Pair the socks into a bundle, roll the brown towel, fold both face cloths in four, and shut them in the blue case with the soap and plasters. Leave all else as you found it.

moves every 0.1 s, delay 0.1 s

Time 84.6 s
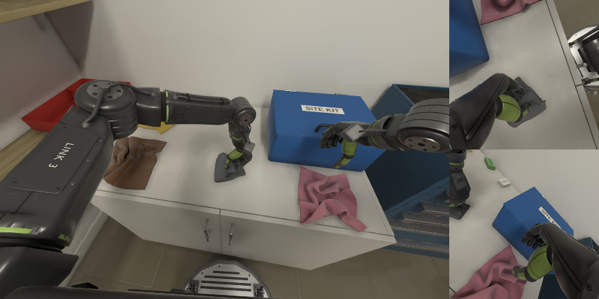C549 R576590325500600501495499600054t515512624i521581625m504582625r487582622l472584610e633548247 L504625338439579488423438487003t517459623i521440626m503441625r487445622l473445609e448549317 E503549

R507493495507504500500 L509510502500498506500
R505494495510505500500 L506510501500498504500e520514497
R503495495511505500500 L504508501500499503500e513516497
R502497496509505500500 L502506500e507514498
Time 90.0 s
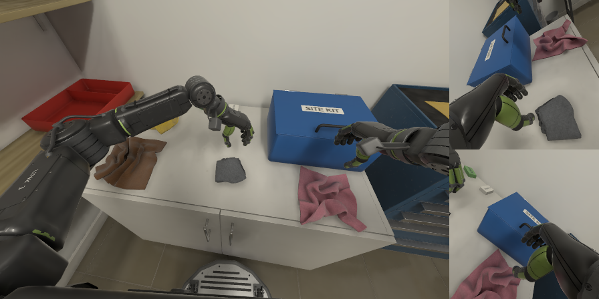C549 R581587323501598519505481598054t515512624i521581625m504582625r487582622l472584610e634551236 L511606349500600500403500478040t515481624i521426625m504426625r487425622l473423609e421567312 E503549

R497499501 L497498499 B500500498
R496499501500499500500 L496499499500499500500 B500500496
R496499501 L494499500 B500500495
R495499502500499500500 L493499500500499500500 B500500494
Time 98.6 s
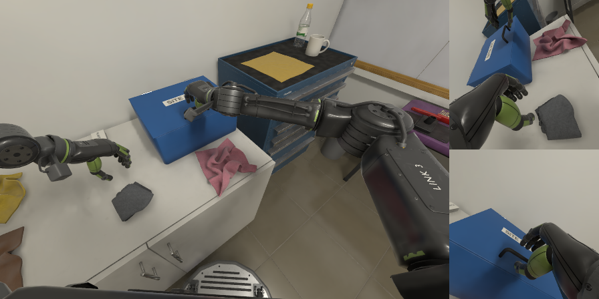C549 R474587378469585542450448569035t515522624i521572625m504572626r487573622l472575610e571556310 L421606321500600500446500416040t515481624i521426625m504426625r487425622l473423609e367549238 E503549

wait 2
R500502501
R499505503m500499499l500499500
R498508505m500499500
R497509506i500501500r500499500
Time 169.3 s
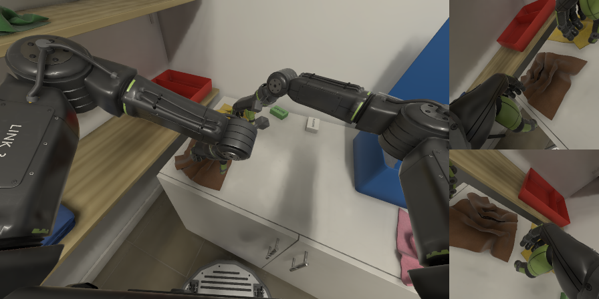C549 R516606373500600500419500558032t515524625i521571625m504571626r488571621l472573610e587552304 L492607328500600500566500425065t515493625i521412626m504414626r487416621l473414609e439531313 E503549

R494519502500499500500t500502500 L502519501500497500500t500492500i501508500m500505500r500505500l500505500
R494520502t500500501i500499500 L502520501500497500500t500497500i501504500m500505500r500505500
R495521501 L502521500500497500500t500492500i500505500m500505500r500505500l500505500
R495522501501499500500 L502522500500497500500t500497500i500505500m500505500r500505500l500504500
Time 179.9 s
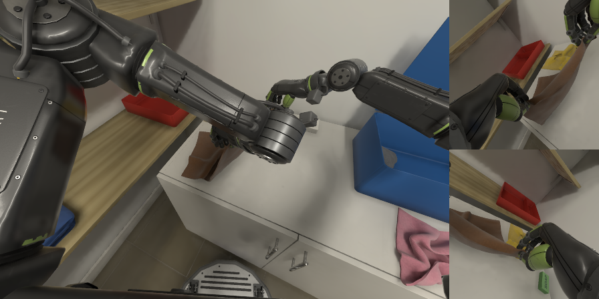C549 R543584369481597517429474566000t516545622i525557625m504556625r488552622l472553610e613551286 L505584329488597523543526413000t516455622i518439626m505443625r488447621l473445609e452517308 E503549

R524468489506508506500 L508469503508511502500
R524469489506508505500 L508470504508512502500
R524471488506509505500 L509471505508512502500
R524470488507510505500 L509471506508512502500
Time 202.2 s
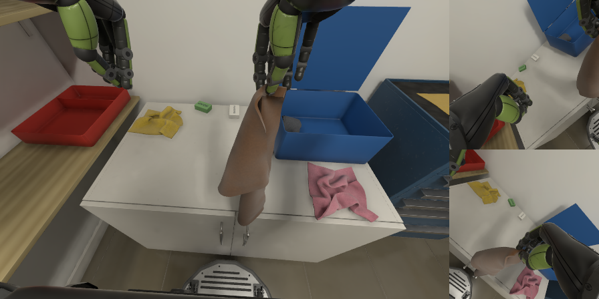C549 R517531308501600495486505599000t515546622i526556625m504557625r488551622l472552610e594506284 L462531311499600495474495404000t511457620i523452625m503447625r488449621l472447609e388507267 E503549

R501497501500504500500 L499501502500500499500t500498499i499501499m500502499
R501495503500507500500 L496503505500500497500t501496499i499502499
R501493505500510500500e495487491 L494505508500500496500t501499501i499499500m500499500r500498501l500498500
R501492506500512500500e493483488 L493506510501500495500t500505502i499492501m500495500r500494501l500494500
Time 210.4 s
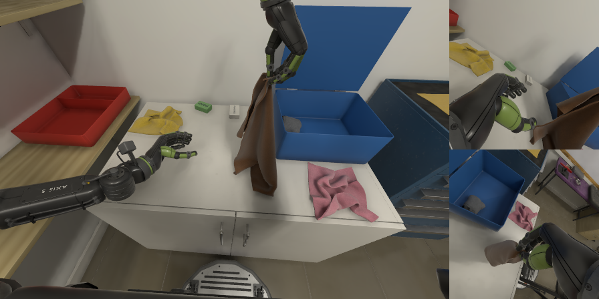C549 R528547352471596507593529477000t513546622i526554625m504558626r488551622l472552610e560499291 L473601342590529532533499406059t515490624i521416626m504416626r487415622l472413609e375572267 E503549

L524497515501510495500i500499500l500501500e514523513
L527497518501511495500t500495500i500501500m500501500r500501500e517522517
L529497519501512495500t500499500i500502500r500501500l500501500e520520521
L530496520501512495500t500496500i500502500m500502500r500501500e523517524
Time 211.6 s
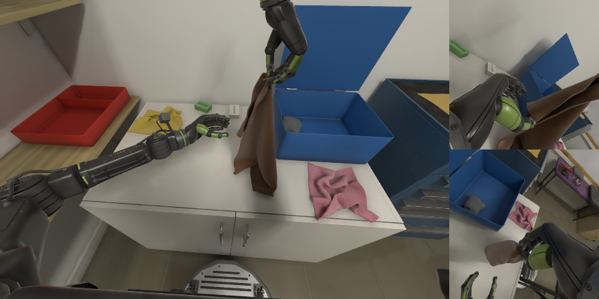C549 R528547352471596507593529477000t513546622i526554625m504558626r488551622l472552610e559499291 L501598360599510494494500400054t515488624i521418626m504418626r487418622l472416609e396586288 E503549

hold
hold
L504499501
L507499502
L511499502
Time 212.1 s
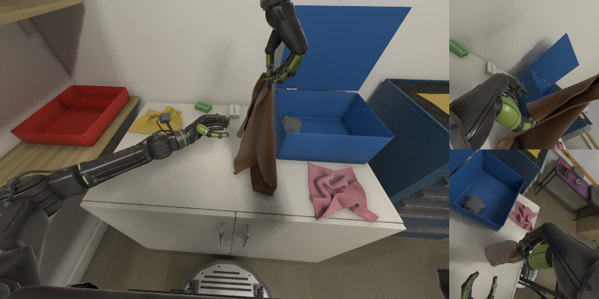C549 R528547352471596507593529477000t513546622i526554625m504558626r488551622l472552610e560499291 L501598360599510494494500400054t515488624i521418626m504418626r487418622l472416609e396587289 E503549

L513499502
L515499502
L516499501
L517499500
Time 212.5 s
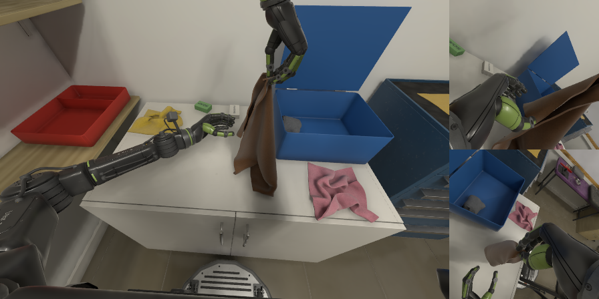C549 R528547352471596507593529477000t513546622i526554625m504558626r488551622l472552610e560499291 L506598361599510494494500400054t515488624i521418626m504418626r487418622l472416609e400587292 E503549

L516499499
L515499498
L513500497
L510500497
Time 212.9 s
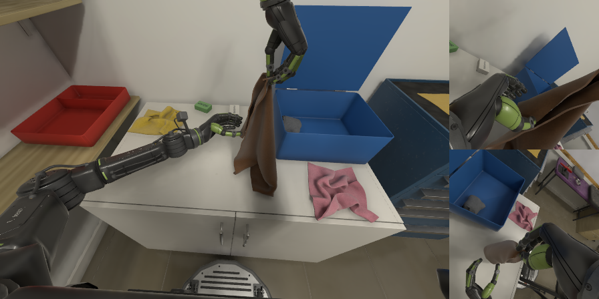C549 R528547352471596507593529477000t513546622i526554625m504558626r488551622l472552610e559499291 L513598361599510494494500400054t515488624i521418626m504418626r487418622l472416609e404589294 E503549

L507499498
L504499498
hold
hold
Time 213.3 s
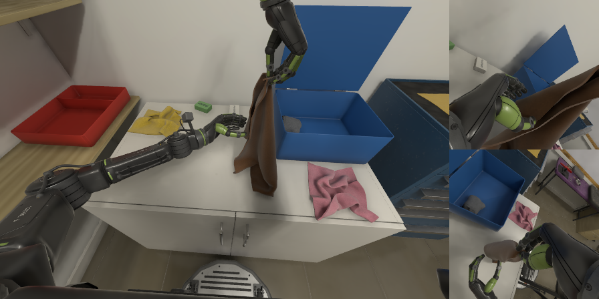C549 R528547352471596507593529477000t513546622i526554625m504558626r488551622l472552610e559499291 L516598361599510494494500400054t515488624i521418626m504418626r487418622l472416609e406590295 E503549

hold
hold
hold
L501499499
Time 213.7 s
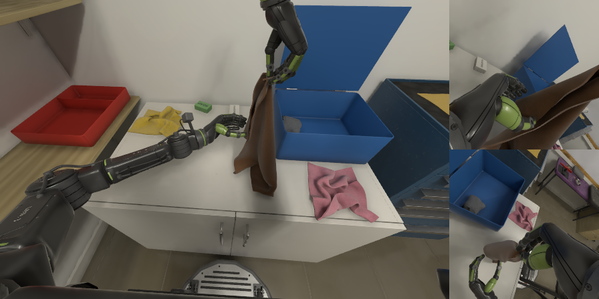C549 R528547352471596507593529477000t513546622i526554625m504558626r488551622l472552610e559499291 L516599361599510494494500400054t515488624i521418626m504418626r487418622l472416609e406590295 E503549

hold
Lt500499500m500501500r500506500l500506500
L502499498t500492499i500504499m500503499
L503499498t500495500i500505500m500505500
L503499498t500496500i500505500m500505500
L502499498t500495500i500503500m500502500r500503500l500503500
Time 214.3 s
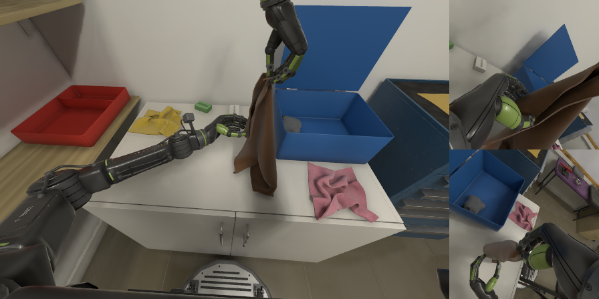C549 R528547352471596507593529477000t513546622i526554625m504558626r488551622l472552610e559499291 L517599360599510494494500400045t515482624i521422626m504422625r488423622l472422609e407590295 E503549

L502499497t500501500i500502500m500501500r500502500l500501500
L502498497t500497500i500506500m500505500r500505500l500505500
L501498497t500497500r500505500
L501499497i500506500m500505500r500506500l500505500
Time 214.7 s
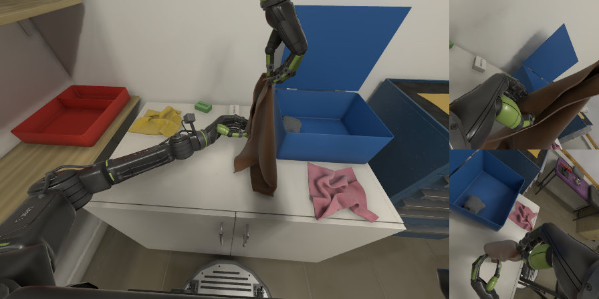C549 R528547352471596507593529477000t513546622i526554625m504558626r488551622l472552610e559499291 L517598360599510494494500400038t515480624i521428626m504426625r488427622l472425609e407591295 E503549

L501499497t500496500i500505500m500505500r500505500l500505500
L501499496t500496500i500506500m500505500r500506500l500505500
L501499496i500505500m500505500l500505500
L501499497t500491500i500506500m500505500r500506500l500506500
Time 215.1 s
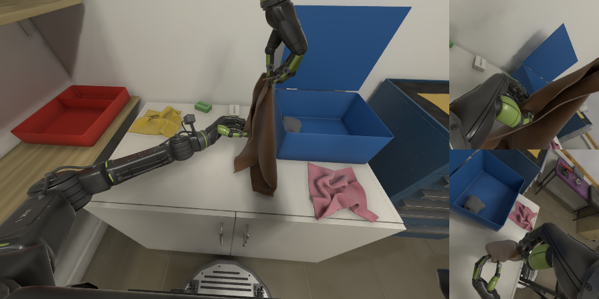C549 R528547352471596507593529477000t513546622i526554625m504558626r488551622l472552610e559499291 L517599359599510494494500400026t515475624i521435626m504433625r488435622l472432609e407591295 E503549

L501498497t500496500m500505500
Lt500496500i500505500m500505500r500505500l500505500
Lt500496500i500504500m500505500l500504500
L500499498m500504500
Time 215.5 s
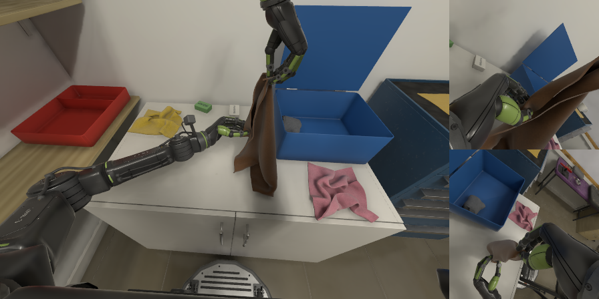C549 R528547352471596507593529477000t513546622i526554625m504558626r488551622l472552610e559499291 L518598358599510494494500400015t515470624i521441626m504439625r488441622l472438609e407591294 E503549

Lt500496500
Lt500492498i500506498m500503499r500507500l501506500
L501499499t501482494i499512496m500506498l501507500
Lt502478491i499514495m500507497r500506499
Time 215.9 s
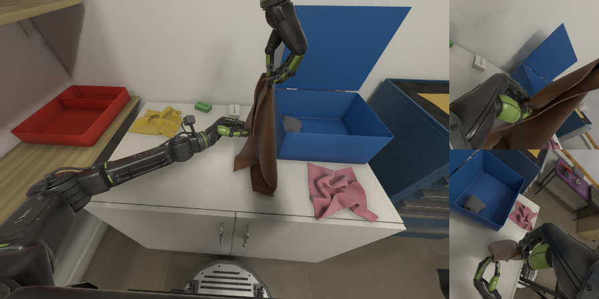C549 R528547352471596507593529477000t513546622i526554625m504558626r488551622l472552610e559499291 L517598358599510494494500400005t515463624i521444625m504443625r487445622l472443610e406591294 E503549

Lt503471486i498518492m501508496l500503500
Lt504470485i499519492m501508496r500502500l500502500
hold
Lt506470485i503520492m500509496r500502500
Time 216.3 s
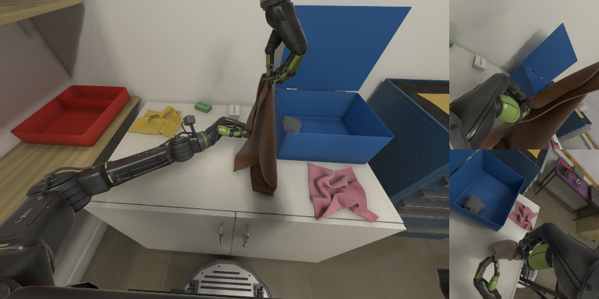C549 R528547352471596507593529477000t513546622i526554625m504558626r488551622l472552610e559499291 L517599358599510494494500400001t513461623i516445625m504445624r487449622l472448609e406591294 E503549

Ll500501500
Lt506469484i502521491l500502500
Lt504469484m501510496r500501500
hold
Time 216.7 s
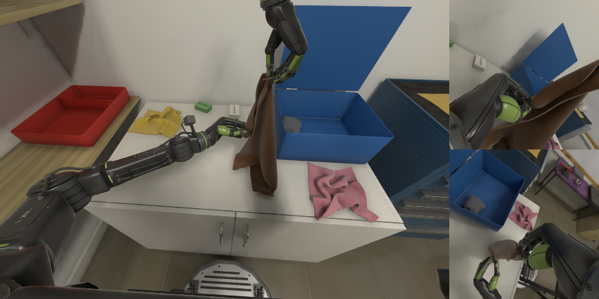C549 R528547352471596507593529477000t513546622i526554625m504558626r488551622l472552610e559499291 L517599358599510494494500400000t516461623i522446626m504446624r487451621l472450610e406591294 E503549

Lt504468484r500502500
Li498521491l500501500
hold
Li498522490m501510495
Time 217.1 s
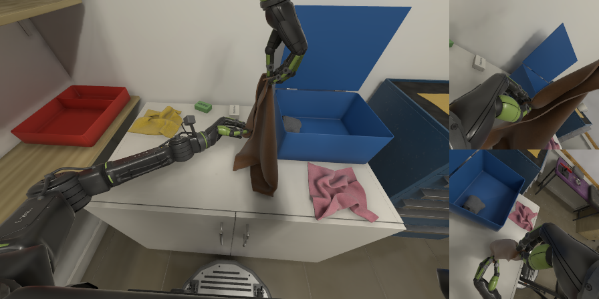C549 R528547352471596507593529477000t513546622i526554625m504558626r488551622l472552610e559499291 L517599358599510494494500400000t516461624i522446626m504446625r487453622l472451609e407591294 E503549

Lt503467483
hold
hold
hold
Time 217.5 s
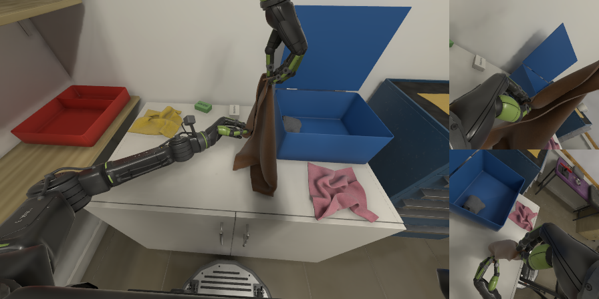C549 R528547352471596507593529477000t513546622i526554625m504558626r488551622l472552610e559499291 L517599358599510494494500400000t515461624i520447626m505447625r487453622l472451609e406591294 E503549

hold
hold
hold
hold
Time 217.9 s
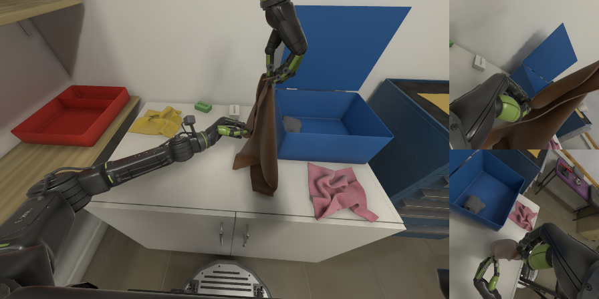C549 R528547352471596507593529477000t513546622i526554625m504558626r488551622l472552610e559499291 L517599358599510494494500400000t515461624i520447626m505447625r487453622l472451609e406591294 E503549

hold
hold
hold
L501499498
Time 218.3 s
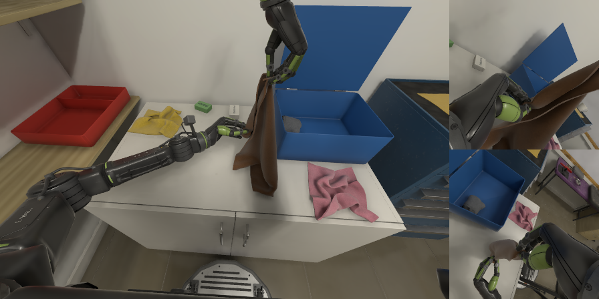C549 R528547352471596507593529477000t513546622i526554625m504558626r488551622l472552610e559499291 L517599358599510494494500400000t515461624i520447626m505447625r487453622l472451609e406591294 E503549

Le501504498
hold
Le502505498
hold
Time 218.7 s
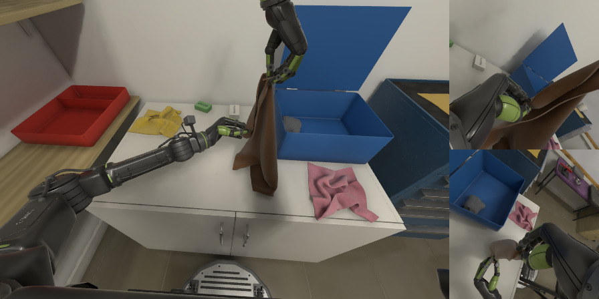C549 R528547352471596507593529477000t513546622i526554625m504558626r488551622l472552610e559499291 L518598358599510494494500400000t515461624i520447626m505447625r487453622l472451609e407592293 E503549

Le502505498
hold
Le502506497
R500497499500498500500 L497497498500500502500
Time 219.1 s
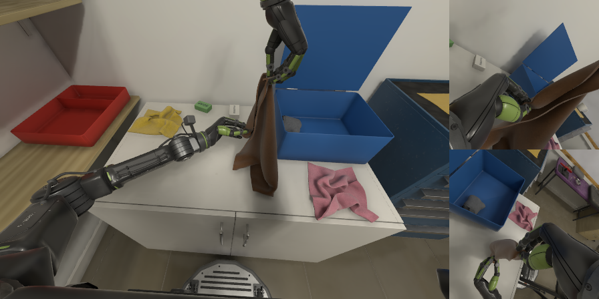C549 R528547352471596507593529477000t513546622i526554625m504558626r488551622l472552610e559499291 L517598358599510494494500400000t515461624i520447626m505447625r487453622l472451609e407594293 E503549

R499496498500495500500 L492493498500500504500
R499494498500492499500 L486488498501500506500e485481502
R499492497501489499500 L481484497501500508500e480473502
R497490497501486499500 L478481496500500510500e476464503
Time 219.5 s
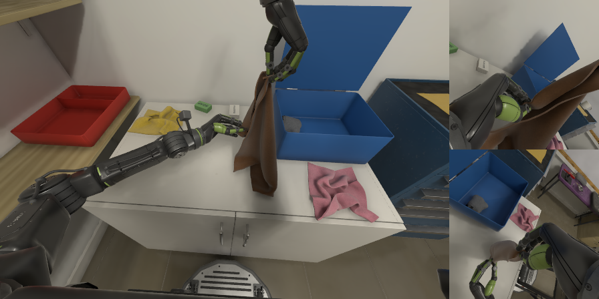C549 R527546351472596504595529486000t513546622i526554625m504558626r488551622l472552610e559499290 L513595357599516495495500400000t515461624i520447626m505447625r487453622l472451609e404591292 E503549

R497490496500485499500 L476478495500501511500e475456503
R497490496500485499500 L476478494501501512500e477454501
R498490496500484499500 L477477494501500512500e481454499
R498491495500484499500 L479478494501500512500m500510495
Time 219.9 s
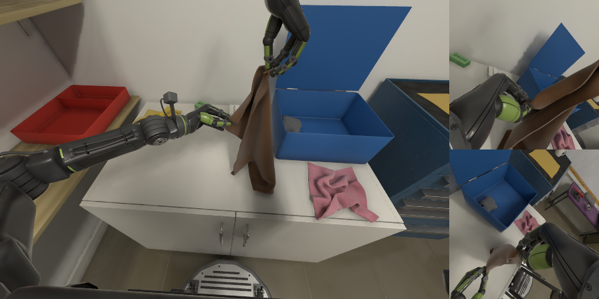C549 R526541350473596498596527508000t513546622i526554625m504558626r488551622l472552610e560497288 L502587356595532495494500400000t515461624i520447626m505446625r487453622l472451609e394574292 E503549

R498491494500484499500 L480477494501501512500
R498491494501485499500 L481477493501501512500
R497491494501484499500 L482476493501501512500i499522490
R497491494500484499500 L484476493501501512500
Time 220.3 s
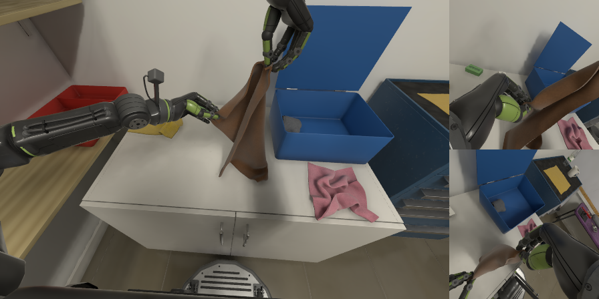C549 R525538348476597493592525530000t514546622i526554625m504558626r488551622l472552610e562495286 L493578354588548495494500400000t515461624i520447626m503447625r487453621l472451609e387558290 E503549

R497492493500484499500 L485476493501501512500
R497492493501485499500 L486476492501501512500
R497491492501485499500e504495493 L487475491501501512500
R498490491501484499500e505494492 L487474491502501512500
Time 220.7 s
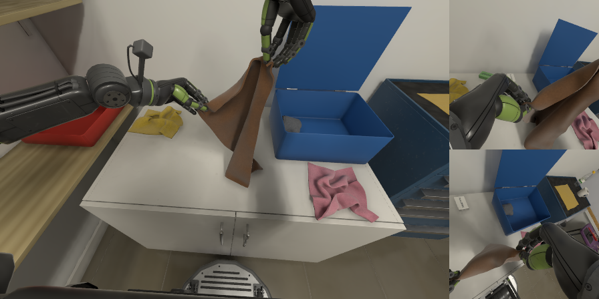C549 R523535345480597488583523551000t514546622i526554625m504557626r488551622l472552610e565493284 L485569351578563495493500400000t515461624i521447626m503447625r487453621l472451609e384548286 E503549

R498491491501484499500 L488473490502502512500
R498491490501484499500 L489473490501502512500
R498492490502484499500 L489473490501502512500
R498492489502485499500 L490474489501503512500
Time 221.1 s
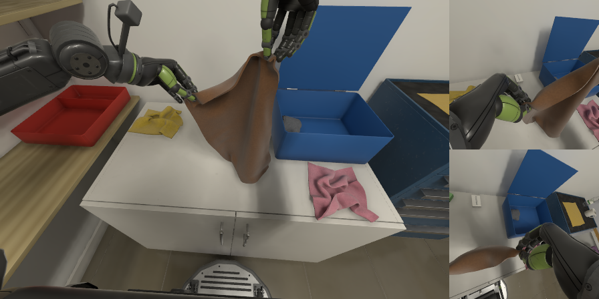C549 R522531342485598485568521570000t514546622i526555625m504557626r488551622l472552610e568491281 L479558347565575495491501400000t515461624i521447626m503447625r487453621l472451609e383541284 E503549

R497492488502485499500 L490475487501503512500
R497493486501484499500 L491475486501502512500
R497495486501484499500 L491476486502502512500
R497496486502484499500 L492478486502503512500
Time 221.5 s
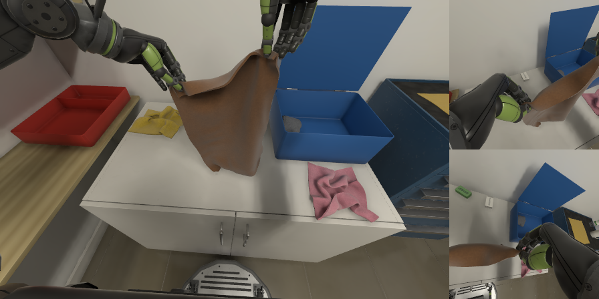C549 R520529337490598485550518585000t514546622i526555625m504557626r488551622l472552610e573490278 L474548342551586494487501401000t515461624i521447626m503447625r487453621l472451609e384535283 E503549

R497497485502485499500e511497492 L493479485501503512500
R497498483502485499500 L494480483501503513500
R497499481502484499500 L495482481501503513500t504467483
R497499479502484500500 L495483478501503513500
